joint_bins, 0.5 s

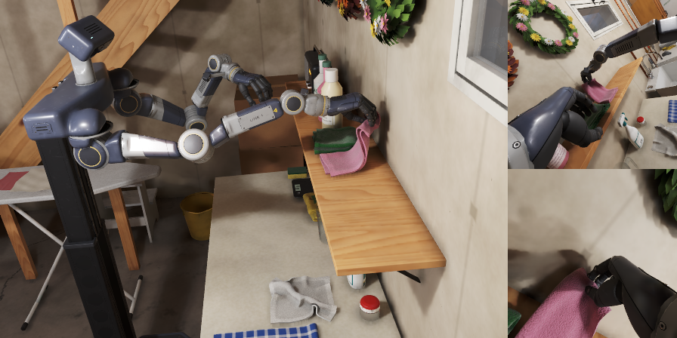R joints 4 92 -34 16 24 -29 10, 887 -195 609, 64 -1 -77, 77 0 64, 0, tips 18 45 122, 26 58 126, 4 57 126, -13 50 122, -27 52 109. L joints 26 64 -31 94 66 -74 -10, 577 66 598, 36 -41 -84, -56 63 -54, 30, tips 15 -24 124, 21 -69 126, 4 -69 125, -13 -70 122, -28 -72 109. Torso joints 841. Base. Camera 561 -1507 1170, -1 89 -46, 100 -3 -9

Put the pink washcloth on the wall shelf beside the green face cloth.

134 109 127 146 120 132 137 0 128 128 128 128 128 128 128 128 128 128 128 128 128 128 128 128 128 128 128 128 128 128 80 128 128 128 128 128 128 128 128 128 128 128 128 128 128 128 128 128 128 128
